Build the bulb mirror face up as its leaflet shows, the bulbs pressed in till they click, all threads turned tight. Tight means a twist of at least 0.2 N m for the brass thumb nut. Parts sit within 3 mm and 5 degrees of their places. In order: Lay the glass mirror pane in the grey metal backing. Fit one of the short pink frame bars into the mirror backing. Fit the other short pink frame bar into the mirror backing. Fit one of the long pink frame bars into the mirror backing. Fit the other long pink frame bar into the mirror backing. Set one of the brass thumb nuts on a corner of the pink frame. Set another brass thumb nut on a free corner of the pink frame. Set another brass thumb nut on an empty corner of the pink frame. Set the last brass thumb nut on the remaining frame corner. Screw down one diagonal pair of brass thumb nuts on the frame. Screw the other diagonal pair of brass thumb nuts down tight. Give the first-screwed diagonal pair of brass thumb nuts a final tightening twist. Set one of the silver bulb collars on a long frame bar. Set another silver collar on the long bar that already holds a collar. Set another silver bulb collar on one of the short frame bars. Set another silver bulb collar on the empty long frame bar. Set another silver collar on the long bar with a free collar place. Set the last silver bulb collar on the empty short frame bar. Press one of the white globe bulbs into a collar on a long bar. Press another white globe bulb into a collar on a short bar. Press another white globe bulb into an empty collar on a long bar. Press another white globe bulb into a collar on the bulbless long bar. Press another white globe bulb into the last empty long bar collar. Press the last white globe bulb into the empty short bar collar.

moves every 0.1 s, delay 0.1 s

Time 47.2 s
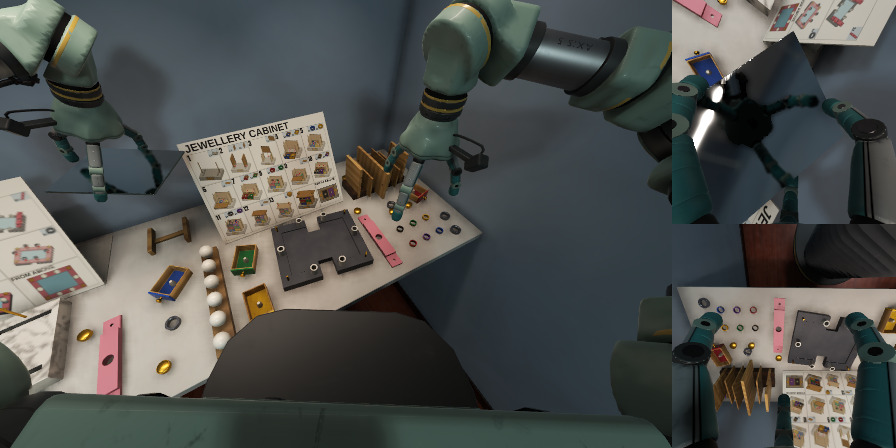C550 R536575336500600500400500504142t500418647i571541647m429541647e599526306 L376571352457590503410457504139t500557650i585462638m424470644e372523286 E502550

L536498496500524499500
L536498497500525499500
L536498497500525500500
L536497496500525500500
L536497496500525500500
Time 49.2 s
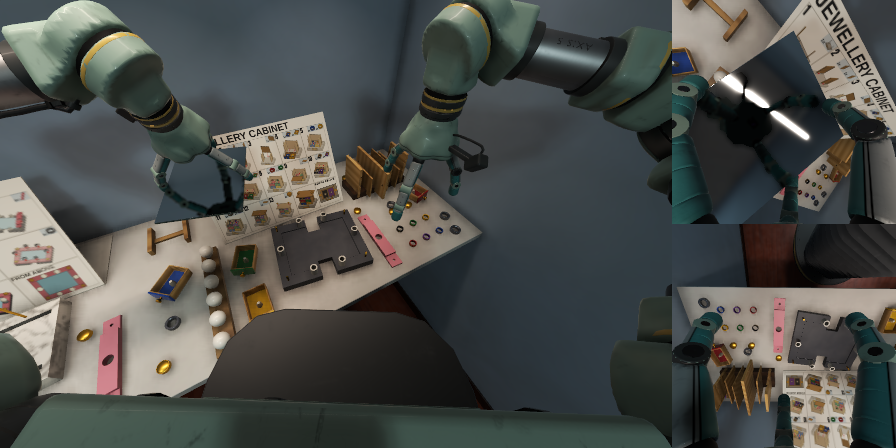C550 R536575336500600500400500504142t500418647i571541647m429541647e599526306 L433571350494590543488457589139t500557650i585462638m424470644e374525291 E502550

L534497498500525500500
L535498497500525500500
L535498498500525500500
L535498498500525500500
L535498498500525500500
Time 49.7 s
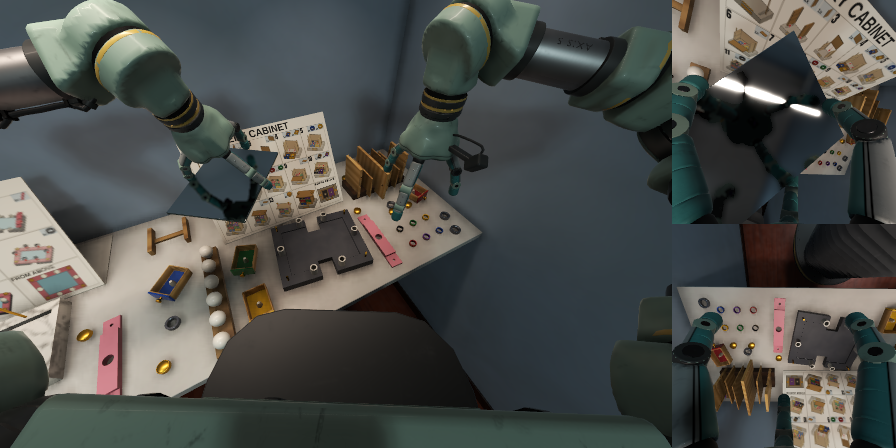C550 R536575336500600500400500504142t500418647i571541647m429541647e599526306 L447571349509590542520457588139t500557650i585462638m424470644e378525295 E502550

L534498498500525500500
L534498497500525500500
L534497498500525500500
L535498498499525500500
L535499498499525500500
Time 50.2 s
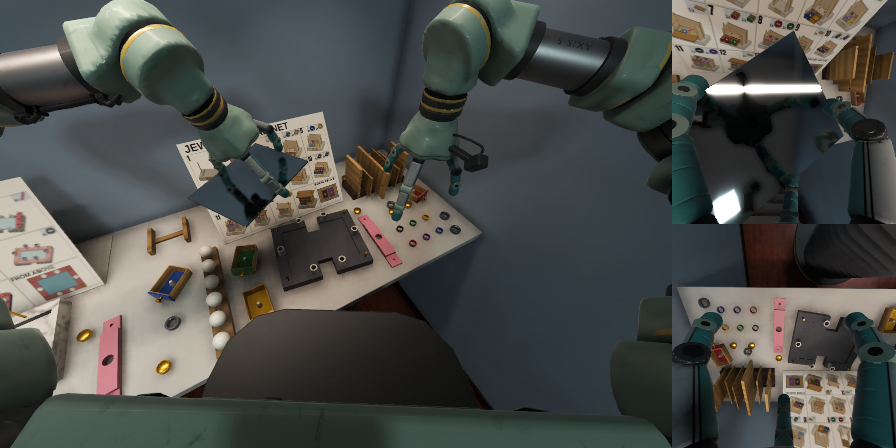C550 R536575336500600500400500504142t500418647i571541647m429541647e599526306 L461571349522590537549457576139t500557650i585462638m424470644e383526301 E502550

L535501498500525500500
L534504498500525500500
L533508498500525500500
L531512498500525500500
L528516499500525500500
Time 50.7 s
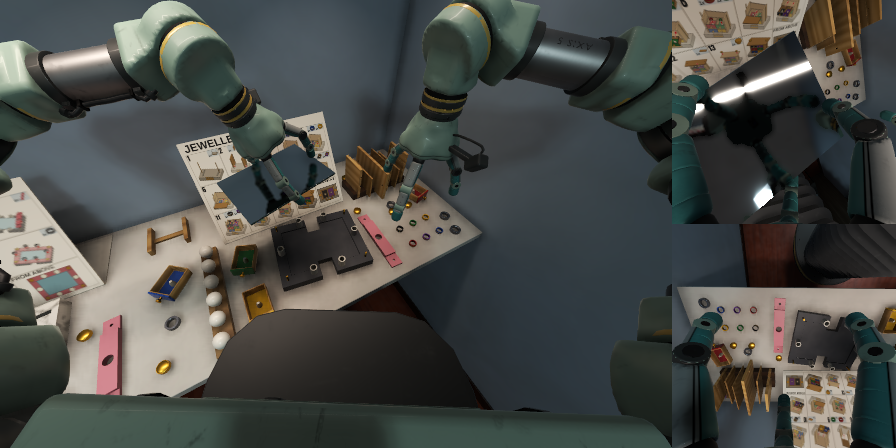C550 R536575336500600500400500504142t500418647i571541647m429541647e599526306 L475573348533591526572458555139t500557650i585462638m424470644e390528307 E502550

L527524499500523500500
L527532499500519500500
L526545498500512500500
L524556498
L519566498
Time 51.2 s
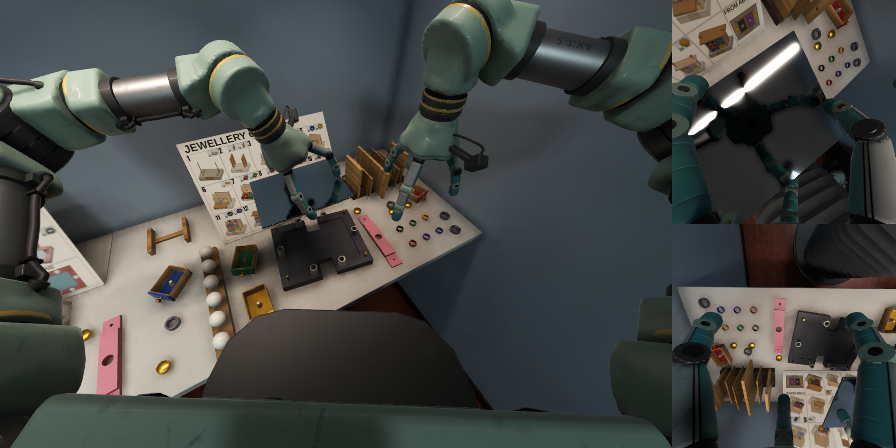C550 R536575336500600500400500504142t500418647i571541647m429541647e599526306 L487586348539591515585458530139t500557650i585462638m424470644e398538315 E502550

L515570498
L510571498
L506569498
L503558498
L500542498e504524501
